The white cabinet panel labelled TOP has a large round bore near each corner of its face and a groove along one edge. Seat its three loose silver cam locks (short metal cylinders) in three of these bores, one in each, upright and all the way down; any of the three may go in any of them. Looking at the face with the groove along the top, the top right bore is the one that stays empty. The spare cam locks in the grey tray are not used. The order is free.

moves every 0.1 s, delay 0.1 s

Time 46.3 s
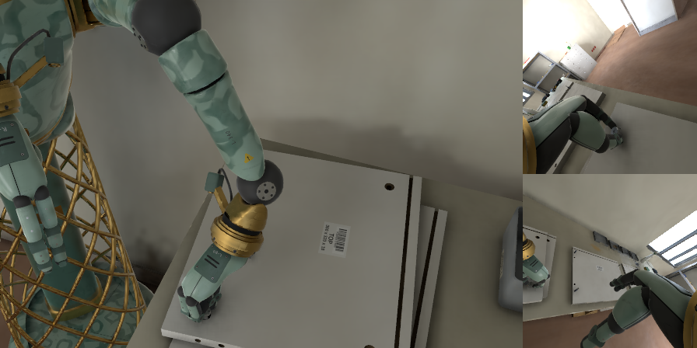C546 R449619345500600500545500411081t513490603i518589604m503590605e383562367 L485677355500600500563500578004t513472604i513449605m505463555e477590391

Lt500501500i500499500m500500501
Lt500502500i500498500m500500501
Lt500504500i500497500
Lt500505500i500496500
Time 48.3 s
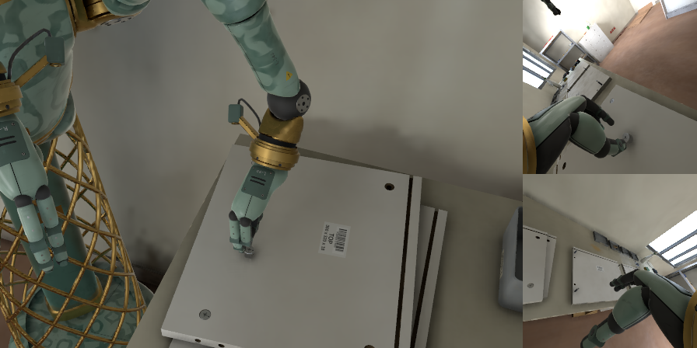C546 R449619345500600500545500411081t513490603i518589604m503590605e383562367 L500669380500600499539501592016t512481605i513440605m505464562e485578405

hold
hold
hold
L498508498
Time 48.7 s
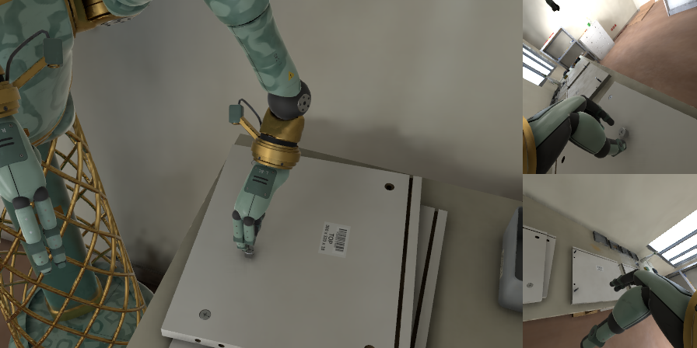C546 R449619345500600500545500411081t513490603i518589604m503590605e383562367 L500670381500600500537500593016t512481605i513440605m505464562e486579405

L497515495
L497514496
L498510499
L499506501
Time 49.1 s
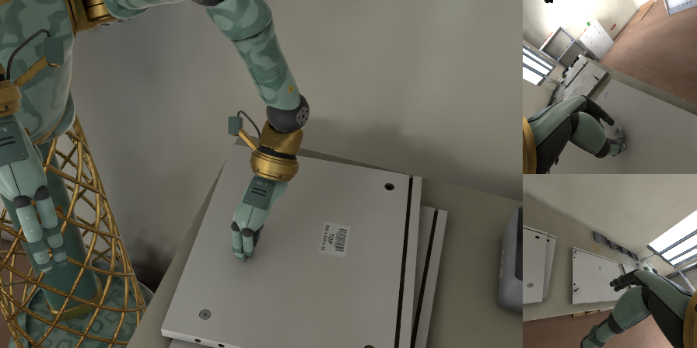C546 R449619345500600500545500411081t513490603i518589604m503590605e383562367 L500675380500600500538500593016t512481605i513440605m505464562e488583404

hold
hold
L498499500
Lt500495500i500504500
